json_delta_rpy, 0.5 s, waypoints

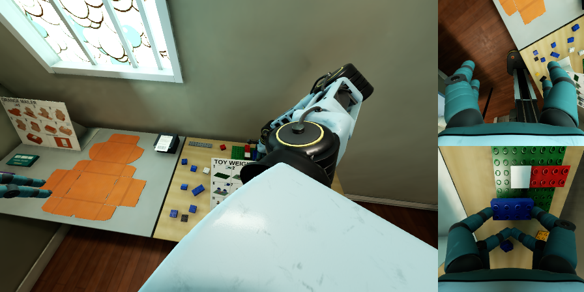R 191 -558 854, 1 -1 -100, 50 -87 1, 56, tips 19 -34 130, 19 38 131, -19 5 124, -19 -6 124. L 457 152 1267, 0 0 -100, 0 -100 0, 112, tips 19 66 131, 19 -66 131, -19 -66 131, -19 66 131. Base. Head -52 54. Camera 97 -60 1563, 36 -46 -81, -79 -62 0

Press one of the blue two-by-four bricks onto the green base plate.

{"right": {"position": {"x": -2.2, "y": -2.0, "z": -34.5}, "rotation": {"roll": 0.0, "pitch": 0.2, "yaw": 0.6}, "grip": 0.37, "thumb": {"thumb_x": 0.0, "thumb_y": 35.8, "thumb_z": -12.8}, "index": {"index_x": 0.0, "index_y": -54.4, "index_z": -25.5}, "middle": {"middle_x": 0.0, "middle_y": -18.2, "middle_z": -11.9}, "ring": {"ring_x": 0.0, "ring_y": 17.8, "ring_z": -11.7}}, "left": {"position": {"x": 0.7, "y": 0.2, "z": -0.3}}, "head": {"pan": 0.1, "tilt": 0.0}}
